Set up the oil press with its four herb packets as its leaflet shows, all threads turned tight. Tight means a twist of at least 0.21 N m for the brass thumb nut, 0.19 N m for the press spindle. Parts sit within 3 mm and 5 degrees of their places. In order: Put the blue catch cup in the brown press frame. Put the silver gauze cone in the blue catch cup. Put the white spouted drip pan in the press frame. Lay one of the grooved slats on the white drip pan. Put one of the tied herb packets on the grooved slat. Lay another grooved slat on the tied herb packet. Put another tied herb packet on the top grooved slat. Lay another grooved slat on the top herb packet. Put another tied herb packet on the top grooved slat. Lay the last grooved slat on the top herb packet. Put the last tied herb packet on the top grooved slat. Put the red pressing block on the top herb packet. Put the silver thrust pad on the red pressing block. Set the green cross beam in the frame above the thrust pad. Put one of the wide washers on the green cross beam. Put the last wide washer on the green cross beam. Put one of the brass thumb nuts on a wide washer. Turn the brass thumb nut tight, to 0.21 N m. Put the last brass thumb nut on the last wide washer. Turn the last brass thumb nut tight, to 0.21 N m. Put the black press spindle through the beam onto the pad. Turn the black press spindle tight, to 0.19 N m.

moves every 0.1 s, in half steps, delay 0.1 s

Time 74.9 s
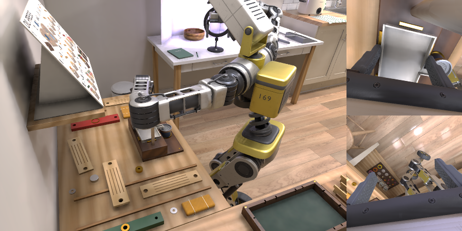C533 R566601606500600500600500503110e634570600 L472664479499600504593500537096e482598406

hold
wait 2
L500486500
L500472500
L502466500500496500500
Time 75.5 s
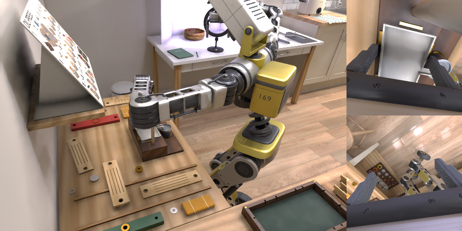C533 R566601606500600500600500503110e634570600 L472663479499600504593500537096e482598406

L508464502500488500500
L514454510500470500500
L520444513500456498500e494480512
L520452513500458498500e494476514
